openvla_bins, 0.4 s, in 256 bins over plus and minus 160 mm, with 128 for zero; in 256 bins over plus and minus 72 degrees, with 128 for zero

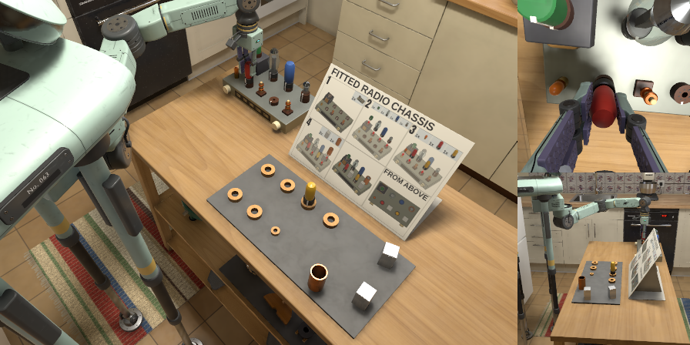R -34 -347 1303, 0 63 78, 74 52 -42, 25. Base. Camera 908, 0 -63 -77

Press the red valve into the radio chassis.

128 127 126 128 128 128 33 128 128 128
